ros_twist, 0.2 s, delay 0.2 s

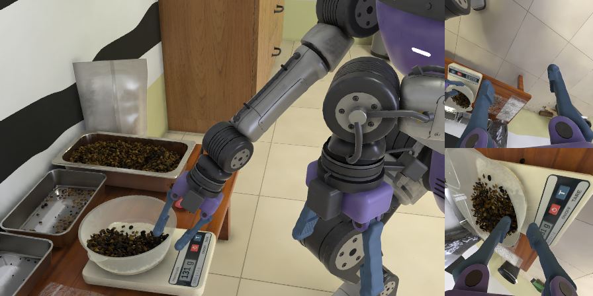R 426 -297 86, 50 -17 -85, -54 70 -46, 32. L 353 26 258, 0 0 -100, 0 100 0, 100. Camera 674 275 636, -46 -73 -51, -84 54 -1

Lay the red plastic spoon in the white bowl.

right_twist: {linear: {x: -0.115, y: -0.027, z: 0.091}, angular: {x: 0.16, y: 0.05, z: -0.25}}
right_gripper: {position: 0.029}
left_twist: {linear: {x: 0.000, y: 0.000, z: 0.000}, angular: {x: 0.00, y: 0.00, z: 0.00}}
left_gripper: {position: 0.100}
